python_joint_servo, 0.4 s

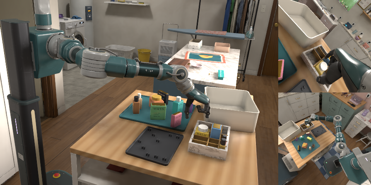R joints 81 117 -92 82 82 -43 20, 251 -758 121, 2 -3 -100, 65 -76 4, 48, tips 15 4 124, 15 90 126, 6 44 74, -10 41 66, -21 39 60. Torso joints 655. Base. Camera -724 -1141 618, 76 54 -37, 59 -80 4
arm.servo_j([1.417, 2.051, -1.600, 1.438, 1.431, -0.758, 0.348])
arm.gripper.move(0.048)
arm.move_thumb(0.015, 0.004, 0.124)
arm.move_index(0.015, 0.090, 0.126)
arm.move_middle(0.006, 0.044, 0.074)
arm.move_ring(-0.010, 0.041, 0.066)
arm.move_little(-0.021, 0.039, 0.060)
torso.move(0.655)
base.move(0.000, 0.000, 0.000)

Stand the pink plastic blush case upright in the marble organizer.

arm.servo_j([1.500, 2.085, -1.640, 1.605, 1.701, -0.774, -0.169])
arm.move_little(-0.021, 0.039, 0.059)
